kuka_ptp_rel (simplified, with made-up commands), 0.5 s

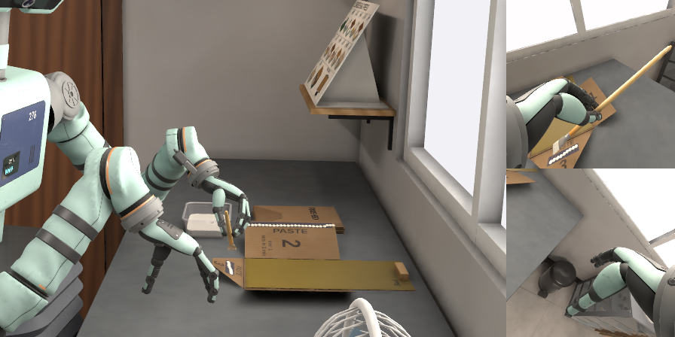R joints 30 36 -3 130 82 -137 84, 460 -251 142, 0 0 -100, 100 0 0, 81, tips 13 -10 103, 18 89 104, 3 90 105. L joints 27 32 -17 130 60 -100 97, 470 119 123, 10 -54 -84, -99 -17 -1, 5, tips 12 -30 105, 18 -47 105, 4 -49 105. Torso joints 226. Base. Camera 734 -1392 606, -14 96 -23, 99 15 3

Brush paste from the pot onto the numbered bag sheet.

R: PTP_REL {A1 -0.12, A2 -0.17, A3 0.02, A4 -0.17, A5 -0.34, A6 0.24, A7 -0.39}
L: PTP_REL {A1 -12.93, A2 16.12, A3 17.11, A4 6.42, A5 15.00, A6 -2.73, A7 -8.09}
L: GRIP(0.0)
